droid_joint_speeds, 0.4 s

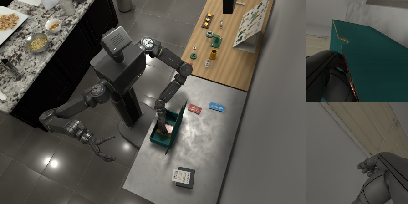R joints 100 117 -62 131 -85 46 -75, 387 -398 624, 71 68 -20, 66 -74 -15, 81, tips 13 -10 103, 18 89 104, 3 90 105, -11 90 102, -24 88 86. L joints 56 23 -114 105 -12 -50 42, 398 -42 61, 57 8 -82, -20 98 -4, 55, tips 12 -6 105, 17 -74 105, 3 -74 105, -10 -68 102, -23 -69 92. Torso joints 914. Base. Camera 730 -412 1549, -33 29 -90, 78 62 -9

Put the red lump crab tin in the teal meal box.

[0.00, 0.00, 0.00, 0.00, 0.00, 0.00, 0.00, 0.00, 0.000, 0.000, 0.000, 0.000, 0.000, 0.000, 0.000, 0.000, 0.000, 0.000, 0.000, 0.000, 0.000, 0.000, 0.000, 0.00, 0.00, 0.00, 0.00, 0.00, 0.00, 0.00, 0.17, 0.002, 0.024, 0.002, -0.001, -0.018, 0.000, 0.000, -0.020, 0.000, 0.000, -0.032, 0.000, 0.000, -0.022, -0.002, 0.000, 0.000, 0.000, 0.000]
